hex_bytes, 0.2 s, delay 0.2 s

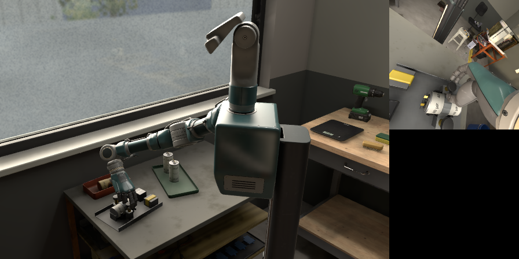R -261 904 1323, 1 100 0, 59 0 -81, 35, tips 15 22 124, 24 72 125, 7 72 125, -10 41 65, -22 39 59. Base. Camera 1800, 0 39 92, 100 -1 0

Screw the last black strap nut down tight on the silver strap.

800800800800800800B887FF84E80D8007B78057F37A280A800800800800800800800800800
